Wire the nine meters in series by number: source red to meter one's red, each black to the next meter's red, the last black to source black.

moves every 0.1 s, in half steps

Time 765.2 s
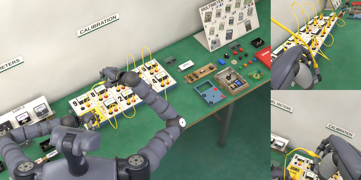C551 R434869560457590511455468583000t518536605i519556607m507545563r489543556l478542551e518890510 L418948551547588491476503403001t518465607i518444609m506455563r490457556l478458551e314899501

L500500500
R497502504 L495500505
R492506511 L490502517e497486504
R485512520i505481483 L479504534
R482516528 L472506547
R479520534 L465506554
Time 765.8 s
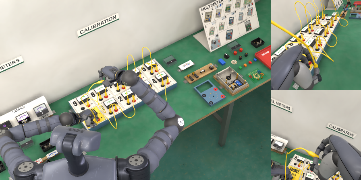C551 R432871564457590511455468583000t518536605i519556607m507545563r489543556l478542551e516891511 L414948557547588491476503403001t518465607i518444609m506455563r490457556l478458551e313896502

R477522533502500500500 L464506558
R477522533 L469508552
R479520534 L474512541500500502500
R479520534 L482518526
R479520534 L492522511
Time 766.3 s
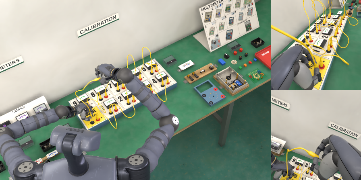C551 R426877573457590512455468583000t518536605i519556607m507545563r489543556l478542551e510893513 L406951569546588491476503403001t518465607i518444609m506455563r490457556l478458551e314894503

R480518530 L500522502
R485514524 L502518498
R490508515 L500512498
hold
R500500500
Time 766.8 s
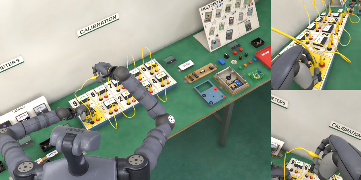C551 R422880578457589512455467583000t518536605i519556607m507545563r489543556l478542551e506894515 L406955569546588491476503403001t518465607i518444609m506455563r490457556l478458551e315896503

hold
hold
L500502500
L500508498
L500512498
L498512498
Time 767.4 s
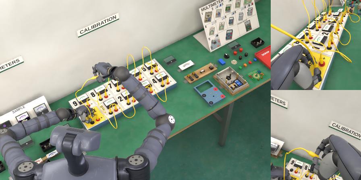C551 R422880578457589512455467583000t518536605i519556607m507545563r489543556l478542551e506894515 L406957569546588491476503403001t518465607i518444609m506455563r490457556l478458551e315897503

L498512498
L500510500
L500510500
L500510498i505522483
L500510498
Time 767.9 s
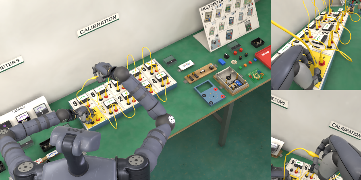C551 R422880578457589512455467583000t518536605i519556607m507545563r489543556l478542551e506894515 L406959569546588491476503403001t518465607i519444608m506455563r490457556l478458551e315898503

L500512500
hold
L500508498
L500510498
hold
L500512498
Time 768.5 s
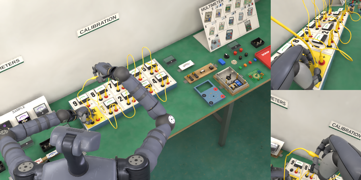C551 R422880578457589512455467583000t518536605i519556607m507545563r489543556l478542551e506894515 L406959569546588491476503403001t518465607i519444608m506455563r490457556l478458551e315898503

L500514498
hold
hold
L500516500
L500518498
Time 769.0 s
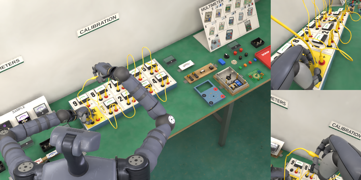C551 R422880578457589512455467583000t518536605i519556607m507545563r489543556l478542551e506894515 L406960569547588492476504403001t519466607i519444608m506455563r490457556l478458551e316899503

L500520498
L500522498
L500522498
L500518498
L500514498
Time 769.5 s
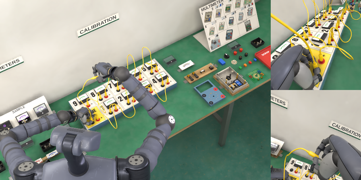C551 R422880578457589512455467583000t518536605i519556607m507545563r489543556l478542551e506894515 L406962569546588491476503403001t519466607i519444608m506455563r490457556l478458551e316900503

L498514498
L498516498
L498518500
L500518500
L500516498
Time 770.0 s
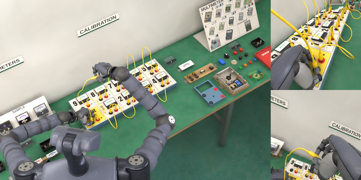C551 R422880578457589512455467583000t518536605i519556607m507545563r489543556l478542551e506894515 L406964569547588492476504403000t520465606i519444608m506455563r490457556l478458551e316901502

L498516498t500479487
hold
hold
L498500500t499484492i503517488
Lt499489495i502513492
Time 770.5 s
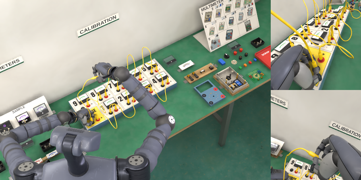C551 R422880578457589512455467583000t518536605i519556607m507545563r489543556l478542551e506894515 L406964569546588491476503403000t519464605i519444608m506455563r490457556l478458551e316901502

Lt500496498i501505497
Lt501501500i499500500
L498502500t501502500i499498500
Lt501504501i499497499
Lt500504500
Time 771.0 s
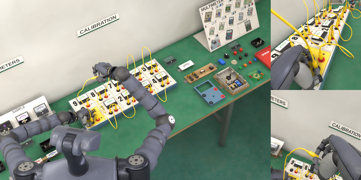C551 R422880578457589512455467583000t518536605i519556607m507545563r489543556l478542551e506894515 L406964569546588491476503403004t519467606i519442608m506455563r490457556l478458551e316901502

Li500498499
Lt500499499i500497500m500500502r500501501l500501501
L500496500t499499500m500501506r500501502l500500503
L500486500501498508500i499498501m500502507r500502506l500501504
L500476500504498517500m500501507r500501504l501503504
L502466500503500523500t499500501m500500506r500501507l501502505
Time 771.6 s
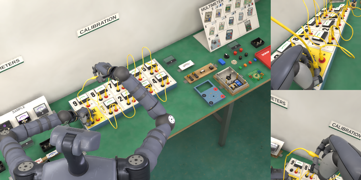C551 R422880578457589512455467583000t518536605i519556607m507545563r489543556l478542551e506894515 L406962569541591492476503403006t519468605i518438608m506457570r490459561l478460555e317900503

Rt501516493i505481482 L502462500503500525500m500500502r500501505
L502464500503500523500m500500502
L500472500503500521500m500500502l500500502
L498484500r500500501
L500494498499500504500
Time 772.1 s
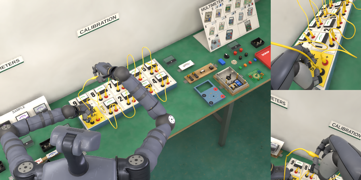C551 R422880578457589512455467583000t518536605i519556607m507545563r489543556l478542551e506894515 L405954569524597495476501403006t518468606i518438608m506457574r490460566l478461559e319894507

hold
L500500500t500496500i501504500
Lt500495500i501505500
Li501505500
Li500505500
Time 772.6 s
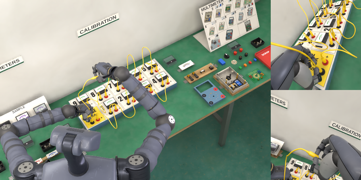C551 R422880578457589512455467583000t518536605i519556607m507545563r489543556l478542551e506894515 L405954569524597494476500403001t518465606i519441608m506457574r490460566l478461560e319893507

Li500505500
Lt499499500i500505500
Lt500498500i501505499
Lt500497500i501505499
Lt500496500i501505499
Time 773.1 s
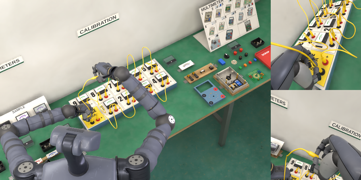C551 R422880578457589512455467583000t518536605i519556607m507545563r489543556l478542551e506894515 L405954569524597494476500403000t518463607i519448609m506457574r490460566l478461560e319893507

Lt500496500i500501500
Lt500498498i500503497m500500499
Lt500494496i501507495m500500497r500500498l501500498
Lt501492495i502510494r500500497
Lm500500497l501500497
Lt500493497i501507496m500500497r500500497l501500497
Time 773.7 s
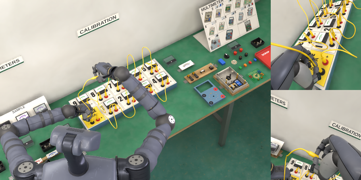C551 R422880578457589512455467583000t518536605i519556607m507545563r489543556l478542551e506894515 L405954569524597494476500403000t518462606i519448608m506457571r490460564l479461558e319893507

Lt500496498i501505497m500500497r500500497
Lm500500497r500500497l500499498
Lt500495498r500499498
Li501506497m500499498l500499499
Lt500494497i501507496r500499499l500499499
L502506498t500493497m500499498r499499498l500499498
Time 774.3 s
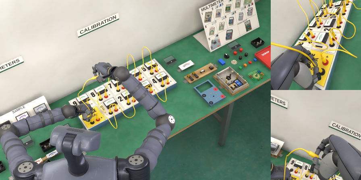C551 R422880578457589512455467583000t518536605i519556607m507545563r489543556l478542551e506894515 L405954569524597494476500403000t518462606i519448608m507456567r490459560l479460554e319893507

L502512498t501492496i502508495m500500498
L500518498t500495498i501506497
L500524498i501505497m500501500
L500528498i501505498m500500502r500500501l500501501
L500532500
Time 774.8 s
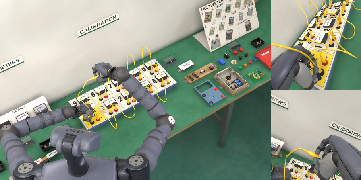C551 R422880578457589512455467583000t518536605i519556607m507545563r489543556l478542551e506894515 L406955569524597495476501403000t518462605i519448607m507456566r490459559l478459553e320894507

L500538498
L502536498m500500501r500500501l501500501
L503542496e508512501
L503546496
hold
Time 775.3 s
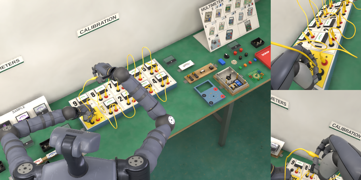C551 R422880577457589512455467583000t518536605i519556607m507545563r489543556l478542551e506894515 L406956570525597496476503403000t519463603i520448605m507456568r490459560l479460554e320895507

hold
L500524498
L500504500t499495501
L502502500t499498501i499500501m500500502r500500502l500500501
L502502500t499505502i498492501m500501505l500500503
L502502500t499508502i498487500m500500502
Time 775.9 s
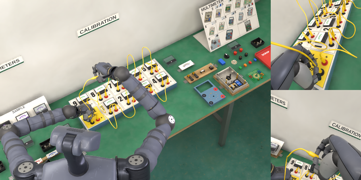C551 R422880578457589512455467583000t518536605i519556607m507545563r489543556l478542551e506894515 L406955570524597494476500403000t518463605i519446607m507456570r490459562l478460556e320894507

L500498500t499510503i498487501m500500502r500500502
L492492503t500506500i499492500m500500502r500500502l500500502
L483484506i500497500r500500502
L473468506504504501500m500500503r500500502
L467448506508512503500l501501501
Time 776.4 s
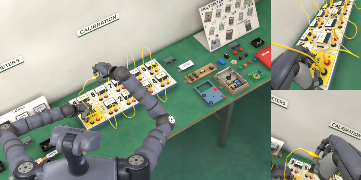C551 R422880578457589512455467583000t518536605i519556607m507545563r489543556l478542551e506894515 L404953570524597494476500403012t517472606i518434607m507457573r490459564l478460558e318892507

L469424506512520504500r500501501e465450489
L477410503516528504500r500501501e467442490
R498502498498498500500 L482408500518532504500
R495506495496496499500 L483414494520532505500
R487512490494494501500 L483424488520532505500
